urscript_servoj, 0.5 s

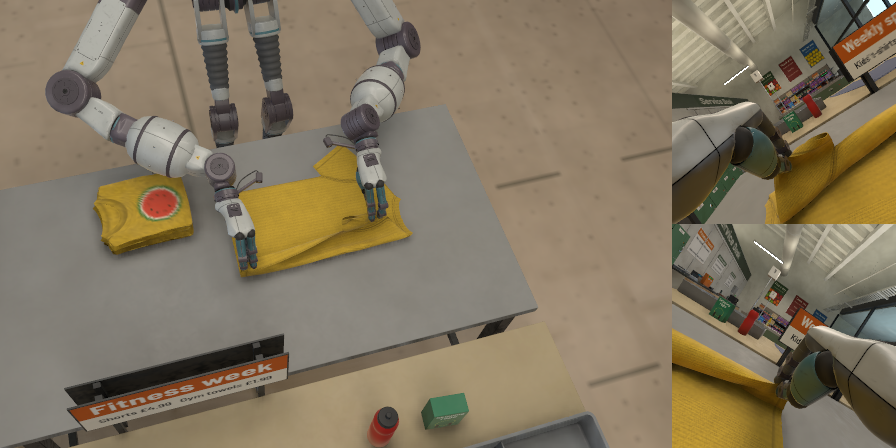R joints 72 45 -70 102 -18 -53 87, 856 -171 62, 63 0 -78, 78 -1 63, 0, tips 21 47 153, 31 62 155, 6 61 154. L joints 43 32 -29 112 -12 -50 49, 804 187 90, 62 1 -79, -79 0 -62, 0, tips 20 -49 154, 30 -67 156, 5 -63 155. Torso joints 460. Base. Camera 1715 -312 1795, -46 20 -87, 27 96 7
servoj([1.2588, 0.7807, -1.2214, 1.7754, -0.3065, -0.9236, 1.5128]) # right
rq_move(255) # right
set_thumb([0.021, 0.047, 0.153]) # right
set_index([0.031, 0.062, 0.155]) # right
set_middle([0.006, 0.061, 0.154]) # right
servoj([0.7581, 0.5639, -0.5147, 1.9479, -0.2076, -0.8779, 0.8590]) # left
rq_move(255) # left
set_thumb([0.020, -0.049, 0.154]) # left
set_index([0.030, -0.067, 0.156]) # left
set_middle([0.005, -0.063, 0.155]) # left
set_torso([0.460])
set_base([0.000, 0.000, 0.0000])

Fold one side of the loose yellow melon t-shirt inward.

servoj([1.2484, 0.7757, -1.2131, 1.7638, -0.3527, -0.9125, 1.5355]) # right
set_thumb([0.026, 0.082, 0.137]) # right
set_index([0.028, 0.038, 0.143]) # right
set_middle([0.007, 0.050, 0.148]) # right
servoj([0.7699, 0.5581, -0.5188, 1.9279, -0.2337, -0.8520, 0.8763]) # left
set_thumb([0.026, -0.088, 0.136]) # left
set_index([0.028, -0.039, 0.143]) # left
set_middle([0.007, -0.050, 0.148]) # left
set_base([0.000, 0.000, 0.0001])
